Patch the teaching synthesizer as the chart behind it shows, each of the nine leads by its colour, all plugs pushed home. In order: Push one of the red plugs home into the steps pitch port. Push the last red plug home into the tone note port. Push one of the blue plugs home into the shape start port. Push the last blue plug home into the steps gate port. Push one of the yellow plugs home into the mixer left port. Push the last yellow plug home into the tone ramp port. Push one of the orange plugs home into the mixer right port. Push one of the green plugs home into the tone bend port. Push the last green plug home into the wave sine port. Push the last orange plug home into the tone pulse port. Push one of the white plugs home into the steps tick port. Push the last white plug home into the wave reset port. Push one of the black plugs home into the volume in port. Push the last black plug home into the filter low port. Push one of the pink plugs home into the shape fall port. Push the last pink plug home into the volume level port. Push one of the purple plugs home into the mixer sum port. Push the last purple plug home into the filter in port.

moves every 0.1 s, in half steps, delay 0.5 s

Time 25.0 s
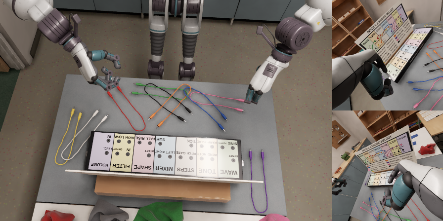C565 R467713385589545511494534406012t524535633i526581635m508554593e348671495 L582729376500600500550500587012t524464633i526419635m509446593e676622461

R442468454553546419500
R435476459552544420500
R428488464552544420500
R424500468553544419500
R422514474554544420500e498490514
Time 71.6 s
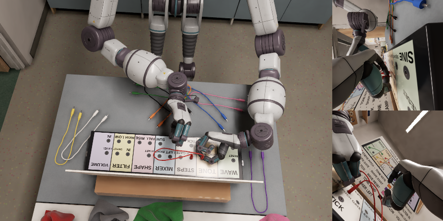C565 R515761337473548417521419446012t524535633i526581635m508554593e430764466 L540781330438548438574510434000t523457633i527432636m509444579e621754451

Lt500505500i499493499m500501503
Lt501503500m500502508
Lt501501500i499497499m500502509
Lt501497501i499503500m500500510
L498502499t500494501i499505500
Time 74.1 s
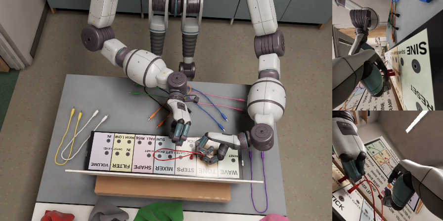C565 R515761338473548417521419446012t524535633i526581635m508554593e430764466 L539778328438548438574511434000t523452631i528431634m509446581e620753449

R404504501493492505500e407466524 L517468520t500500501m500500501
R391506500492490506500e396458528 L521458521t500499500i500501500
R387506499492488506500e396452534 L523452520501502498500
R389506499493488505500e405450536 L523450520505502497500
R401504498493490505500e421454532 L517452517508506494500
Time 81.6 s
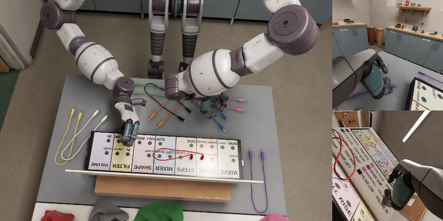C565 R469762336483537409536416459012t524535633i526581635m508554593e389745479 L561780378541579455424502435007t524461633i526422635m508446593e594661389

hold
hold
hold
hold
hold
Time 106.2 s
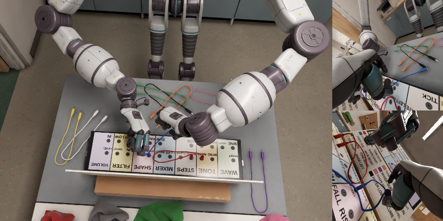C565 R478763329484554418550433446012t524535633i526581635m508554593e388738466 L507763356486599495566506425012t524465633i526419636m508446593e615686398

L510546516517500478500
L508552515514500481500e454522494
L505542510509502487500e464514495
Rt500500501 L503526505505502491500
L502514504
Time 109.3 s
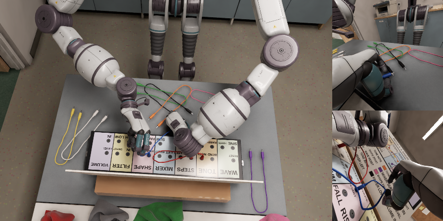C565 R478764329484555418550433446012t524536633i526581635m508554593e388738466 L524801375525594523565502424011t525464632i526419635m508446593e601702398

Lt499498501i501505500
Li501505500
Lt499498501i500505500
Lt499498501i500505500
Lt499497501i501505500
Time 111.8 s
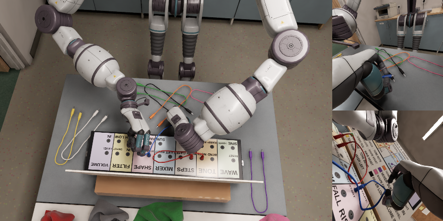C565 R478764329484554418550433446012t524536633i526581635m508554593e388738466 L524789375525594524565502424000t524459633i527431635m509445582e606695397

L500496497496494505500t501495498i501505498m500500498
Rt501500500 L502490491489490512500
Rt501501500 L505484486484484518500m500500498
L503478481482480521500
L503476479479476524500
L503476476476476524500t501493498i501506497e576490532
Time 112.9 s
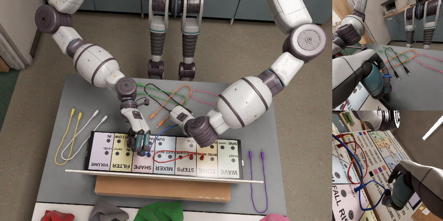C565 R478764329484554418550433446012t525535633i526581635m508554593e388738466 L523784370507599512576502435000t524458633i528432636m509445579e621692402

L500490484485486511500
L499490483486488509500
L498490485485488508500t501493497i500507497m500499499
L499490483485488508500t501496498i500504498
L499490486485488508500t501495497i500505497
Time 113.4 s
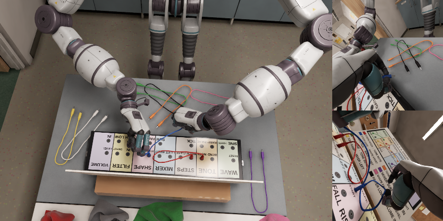C565 R478764329484554418550433446012t525536633i526581635m508554593e388738466 L523778362490599490587504451000t523458633i527432636m509445579e637690410

L500490484485488508500t501496498i501504498
L500490484483488507500t501495498i501505498
L499490483485488505500i501504498e513486506
L498490485485488505500e512482505
Rt501500500 L499490483485486505500
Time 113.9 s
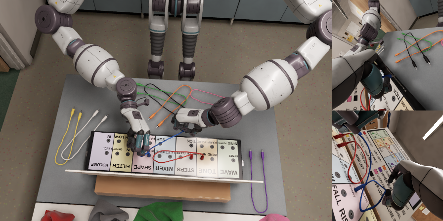C565 R478764329484554418550433446012t524536633i526581635m508554593e388738466 L522775356483595474592506462000t524458633i527432636m509444578e644689415

L499490483485486505500i501505497
L498490485485488505500
L498490485483488504500
L498492485483488504500
L498492485483488504500
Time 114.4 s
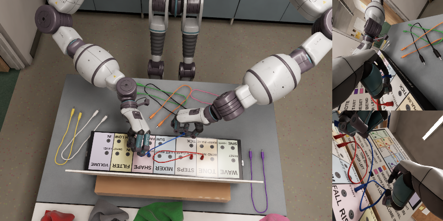C565 R478764329484554418550433446012t524536633i526581635m508554593e388738466 L522772351482590460596506472000t524458633i528432636m509444578e647686417

L499492486483488504500
Rt500499500 L498490485483486504500t502494497i501505497
L499490483483486504500t501495498i500504498
L499492483482488503500t502494497i501505497
L499490483482488503500t501493497i501506497
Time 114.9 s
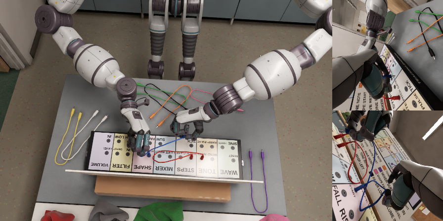C565 R478764329484554418550433446012t524536633i526581635m508554593e388738466 L521769347484583447598507481000t524458633i528432636m509444578e649685418

L498492485483486501500t501492497i501507497
L498492485483486501500t501491496i501508496
L496492483482486500500t502490496i502509495
L496492483482486500500
L495492485482486500500
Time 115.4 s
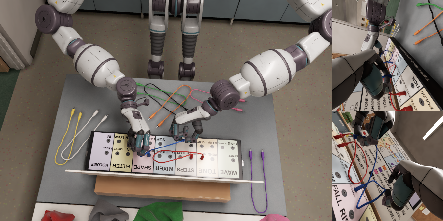C565 R478764329484554418550433446012t524535633i526581635m508554593e388738466 L521766342488574434599508492000t524458633i527432636m509444578e650698424

L498492485482486500500
L495492482479484500500
Rt500501500 L494496479477482499500
L495510482479484497500
L496524486481486497500
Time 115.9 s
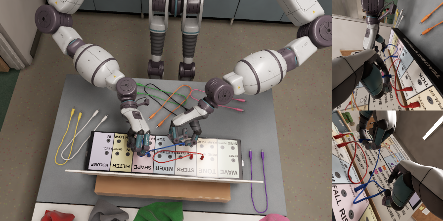C565 R478764329484555418550433446012t524535633i526581635m508554593e388738466 L520762336497562422600509504000t524457633i528432635m509444578e647716432

L497544492489490498500
L498560496493496499500
L498556499
L500544503
L499520502t501493497i500508496
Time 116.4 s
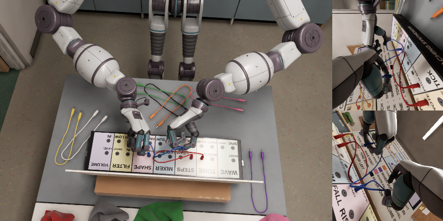C565 R478764329484555418550433446012t524535633i526581635m508554593e388738466 L519761331508549413598510515000t524457633i528432635m509444578e640729437

Lt501495499i500505498
hold
hold
hold
hold
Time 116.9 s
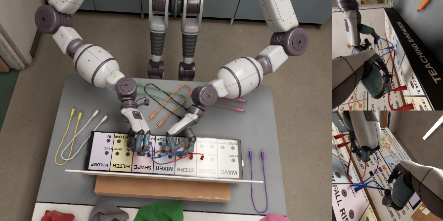C565 R478764329484554418550433446012t524536633i526581635m508554593e388738466 L519773330512544411598511518000t524457633i528432635m509444578e634740443

L500504500503500500500
L502508501506500500500
L503510500510500501500
L501512498510500501500
L500514500507500501500t501494497i501506497
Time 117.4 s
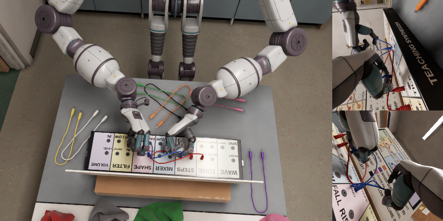C565 R478764329484554418550433446012t524536633i526581635m508554593e388738466 L519774330512544411598511518000t524458634i527432636m509444578e634741444

L499518502
L499514502t501494498
L500512500
Lt502494498i501507497
Lt502493497i501508496
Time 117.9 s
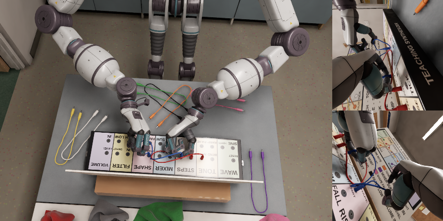C565 R478764329484554418550433446012t524536633i526581635m508554593e388738466 L519776330512549414598509519000t524458634i527432636m509444578e635739442

Lt503492497
Lt503491496i502509495
Lt503489496i502511495
L500502500
L500496500
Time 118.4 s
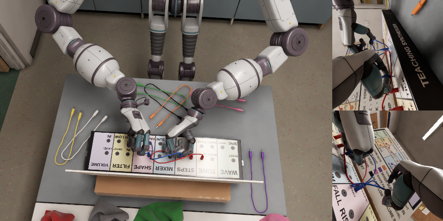C565 R478764329484554418550433446012t524536633i526581635m508554593e388738466 L519778330511550414598510519000t522458633i527432636m509444578e634740442

L498500499i502511494
L496504499
L497510500t503491497i502508496
L500510500t502494497i501506497
L502510501
Lt503492497i501507496
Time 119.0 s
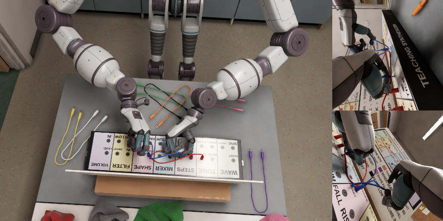C565 R478764329484555418550433446012t524536633i526581635m508554593e388738466 L519778331512550414598510519000t522457634i527433636m509444578e634739442

Lt503491497i502508496
Lt503490496i502509495
Lt503488495i502511494m500501501
L506506500t504485493i502514492
L508508499
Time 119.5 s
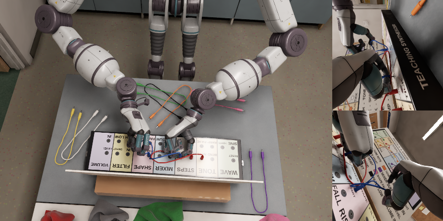C565 R478764329484554418550433446012t524536633i526581635m508554593e388738466 L518779331512550414598510519000t522458633i527433636m509444578e633740442

L507510501t504485493i502514492
L507512501
L506512500
hold
hold
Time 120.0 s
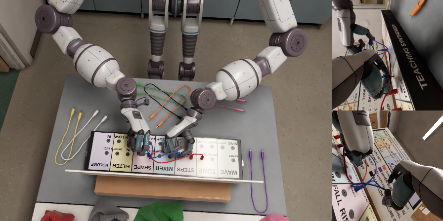C565 R478764329484554418550433446012t524536633i526581635m508554593e388738466 L519779331511550414598510519000t522457633i528433636m509444579e634740442

hold
L504504498t504487494i503512493m500500501
L503502500t503493496i501504496m500501506
L501498498t502500499i498495499m499500507
L503490497t501503500i496492500m499502510
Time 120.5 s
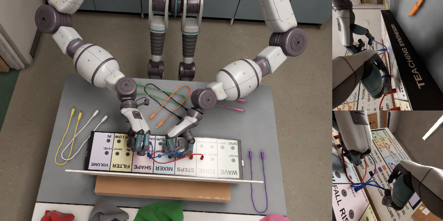C565 R478764329484554418550433446012t524536633i526581635m508554593e388738466 L519780331511550414598510519000t522457634i527433636m509445579e634741443

L502480494t502503500i498492500m500500509
L501478493t501503500m500500506
L501488496i499499500
Li500501500
L500500500
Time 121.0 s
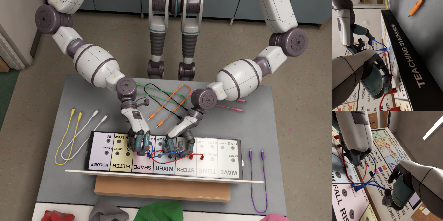C565 R478764329484555418550433446012t524536633i526581635m508554593e388738466 L519780331512550414598510519000t523457633i528429635m509445585e634740443

hold
Lt500499500i500502500
Lt499495500i500505500
L500502497
Li501505500
L500500497t500497500i501505500
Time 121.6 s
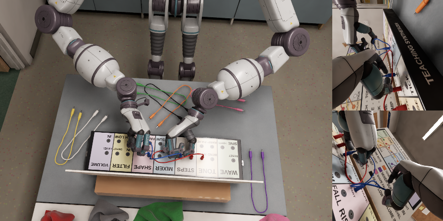C565 R478764329484554418550433446012t524536633i526581635m508554593e388738466 L519776330512550414598510519005t525460633i527424635m508446593e635738441

L501502498t500497500i500505500
L501506498t500498499i500503499
L503512500t501491496i502509495m500500497
L506520500t502485492i503515491m500501496
L506526500t504480489i504519488m500500496
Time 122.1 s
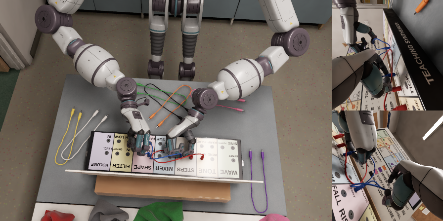C565 R478764329484554418550433446012t524536633i526581635m508554593e388738466 L520776329512550414598510519000t524456633i527430636m508446593e635738441

L507530498t504479488i503520487m500500496
L507528498t505480489m500500496
L508520497m500500496
L508520497m500500496
Lm500500496
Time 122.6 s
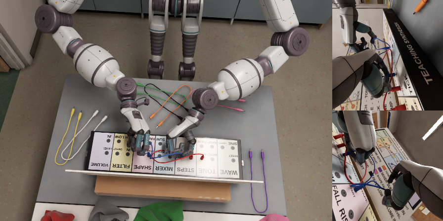C565 R478764329484554418550433446012t524536633i526581635m508554593e388738466 L520777329511550414598510519000t523454632i529432635m508446589e634739442

R500500497t500501500i500499500 Li503519489
R494500500502500501500t500504500i500495500 Lt504486493i502513493m500500501
R488502505504502501500t500508500i501492500 L507518498t503498498i500501498m500500507
R474504512510504501500t500509500i501495500 L504510498t502506501i498492501m500500511
R463508521516504500500i501495500 L501502498t502508501i498491501m500499508
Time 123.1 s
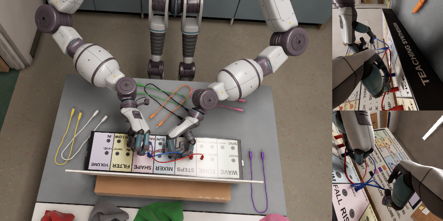C565 R478764330484554418550433446012t524536633i526581635m508554593e388738466 L520778330511550414598511519000t522454632i528432634m509446583e634740442

R447510530520506499500t499500500i500497500e453454514 L498498499498500499500t502508502i498492502m500500503e501496498
R436512540524510497500t500501500e447446518 L498496499t502507501i499496500m500499502e501496498
R430514543527512497500t500499499i500498499m500500499 L499492507i500499500e504496501
R432518544530510497500t501505497i501494497m500500497 L500486516t501504501i500501500e509496505
R430518543528512495500t500499500i500500501m500501500 L499474523t500501501e512492505
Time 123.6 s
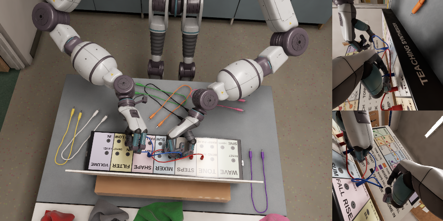C565 R473766333482560422549437440000t524545633i527574635m508554593e384735468 L520779330512551415598510519001t523457632i527425635m509446591e634740442

R428518543528514493500t500503499i500498499m500500499 L497466527t499498500i500501500e514490502
R429520544529514491500t499499502i499503502m500500502 L495454533e517486499
R428518543529514491500t500500501 L494446534e517484499
R429516541528514490500t500499501 L496452526t500499500e513486498
R428520543528516487500 L498472517t500499500e507492498
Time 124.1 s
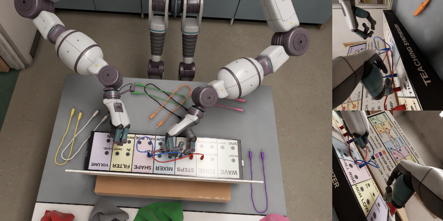C565 R457769343478575438543450425000t524547632i528568633m508554591e373723472 L520775332512550414598510519010t525464633i526422636m509445593e635739442

R428522543526516486500 L498490509e504498498
R426518542526518486500 L499496502e501498498
R426518542526518483500
R426518542524518481500
R426520542523520483500
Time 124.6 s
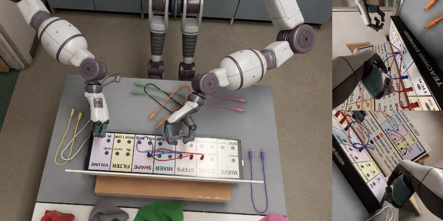C565 R437775356478589461528468410000t524546633i527571636m508554593e362710480 L519763340512550414598510519008t524462633i526422636m509445593e639735442

R429518541521520482500
R437516535520518483500
R448514529515514486500
R467510519509510489500
R478506513507506495500
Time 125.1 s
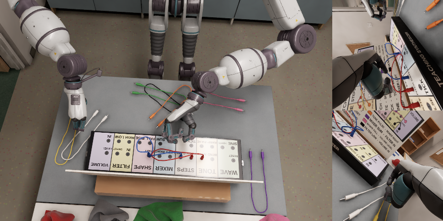C565 R416781369489599487507488401000t524546633i527571636m508554593e354695491 L518763340512550414598510519007t524461633i526422636m509445593e640735442

R492502506504502498500
hold
R500502500500500500500
hold
R500502500
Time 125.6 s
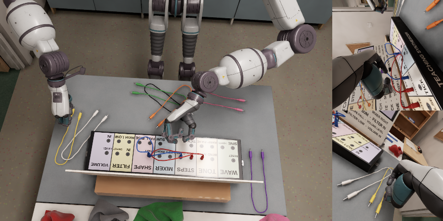C565 R405784376500600499495499400000t524546633i527571636m508554593e351689496 L518763340512550414598510519007t524461633i526422636m509445593e640735442

R500512500
R500526500
R502548501
R499560502
R499558502
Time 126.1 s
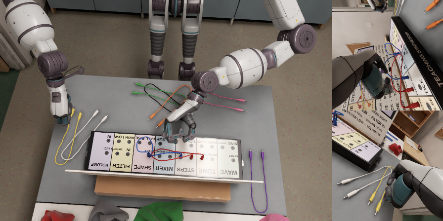C565 R404784377500600500495500400000t524546633i527571636m508554593e351688496 L518763340512550414598510519007t524461633i526422636m509445593e640735442

R500546500
R502534501e505512491
R497526503
R487516502
R476510506
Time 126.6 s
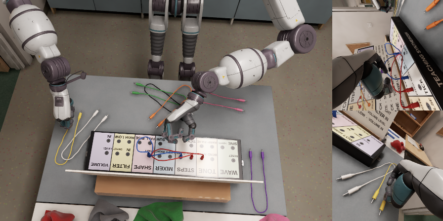C565 R404795377500600501495501400000t524546633i527571636m508554593e352693495 L518763340512550414598510519007t524461633i526422636m509445593e640735442

R465506509
R461508511
R468504509
R482494505t498498502
R496478502
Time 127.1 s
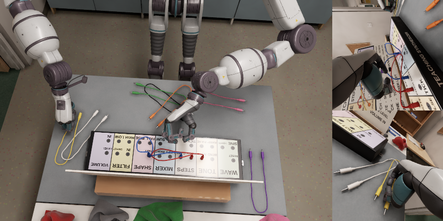C565 R402801377500600501495501400000t525546633i527571636m508554593e353695494 L519762340512550414598510519007t524461633i526422636m509445593e640735442

R504458498t499498501
R507440498
R507434498t501500500
R504446498
R503466500
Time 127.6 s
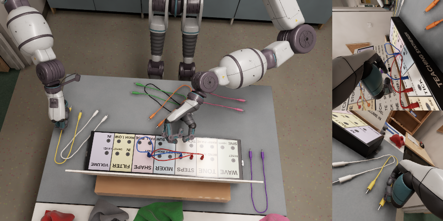C565 R397800379500600501495501400000t524546634i527571636m508554593e351691497 L518763340512550414598510519007t524461633i526422636m509445593e640735442

R501486498
hold
R500500500
hold
hold
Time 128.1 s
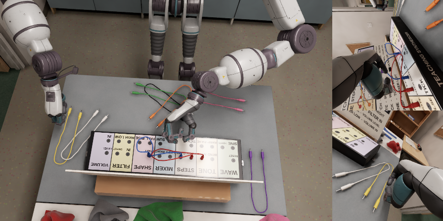C565 R398786379500600500495500400000t524545634i527571636m508554593e350685499 L518763340512550414598510519007t524461633i526422636m509445593e640735442

L506498502502498501500
L512494508506496502500
L523486513511492502500
L532478518517488502500
L544474523523482504500
L553470528527480505500
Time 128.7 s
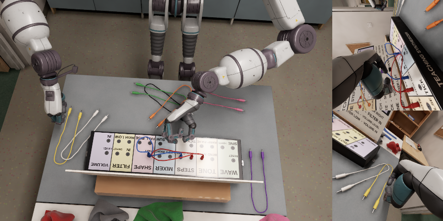C565 R398785378500600500495500400000t524545634i527571636m508554593e350685499 L519763340512550414598510520007t524461633i526422636m509445593e640735442

L556466530527478508500
L559466530527478508500e536462502
L559468530529478509500
L560466529529478509500
L560466529528476511500
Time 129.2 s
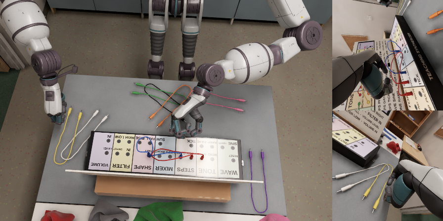C565 R398785378500600500495500400000t524545634i527571636m508554593e350685499 L529758346520564426594509533007t524461633i526422636m509445593e646729442

L560468529528476514500
L561468527526476515500
L561466527526478515500
L563468529525478517500
L563468529524476518500
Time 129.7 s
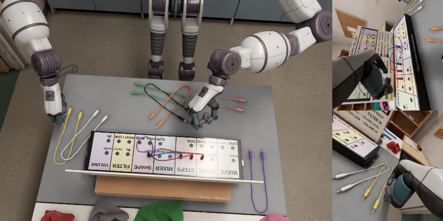C565 R398785378500600500495500400000t524545634i527571636m508554593e350685499 L545750355525582449585507552007t524461633i526422636m509445593e656720445

L563470529524476518500
L563468529523476520500e548444542
L563470529521478521500
L563470529520478520500
L554474526517480517500
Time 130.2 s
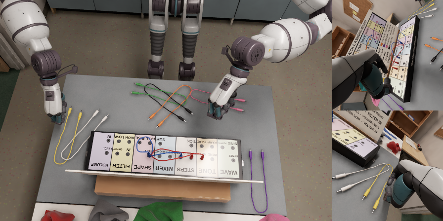C565 R398785378500600500495500400000t524545634i527571636m508554593e350685499 L561742364519595474572505570007t524461633i526422636m509445593e667709453

L545478521514484515500
L531488514511488512500
L519492509506492508500
L507496504
L503498500
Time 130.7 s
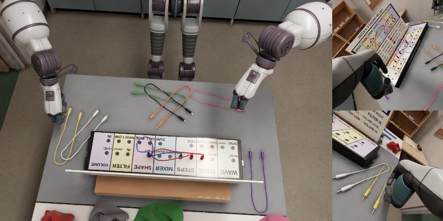C565 R398785378500600500495500400000t524545634i527571636m508554593e350685499 L575735372507600493557502582007t524461633i526422636m509445593e677697464

hold
hold
hold
B501497500
B501492500
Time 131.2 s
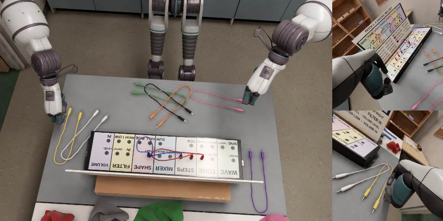C565 R398785378500600500495500400000t524545634i527571636m508554593e350685499 L580732376499600499550501586007t524461633i526422636m509445593e683689471

B502486501
B502480501
B503474501
B504470501
B504468502
B504466502
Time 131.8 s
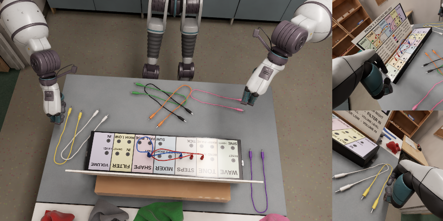C565 R396785378500600500495500400000t524545634i527571636m508554593e347685498 L578733375499600499550501586007t524461633i526422636m509445593e680689471

B505464501
B505463501
B504464501
B504466502
L502500501 B504470502
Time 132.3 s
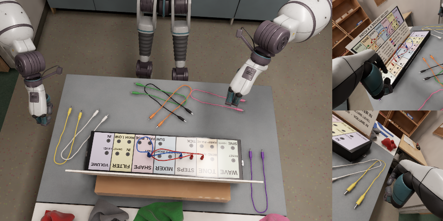C565 R380785376500600500495500400000t524545634i527571636m508554593e331685497 L562733375499600499550501587007t524461633i526422636m509445593e664689471

B504473501
R503498500500500500500 B503478501
B502483501
B501488501
hold
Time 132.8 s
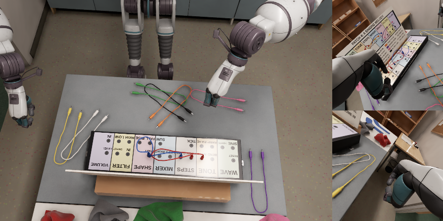C565 R362785374500600500496500400000t524545634i527571636m508554593e312685494 L544732374500600499549501587007t524461633i526422636m509445593e646689471

hold
hold
hold
hold
hold
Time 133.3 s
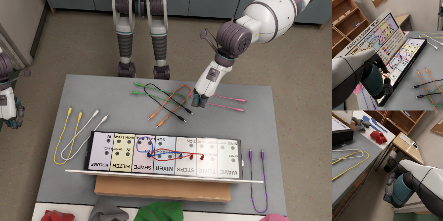C565 R354785373501600500496501400000t524545634i527571636m508554593e304685493 L536732373500600499549501587007t524461633i526422636m509445593e638689470

hold
hold
hold
R506500500500496497500 L503504497499498502500
R511502499500492497500t500496499i500504499 L502510491495496503500
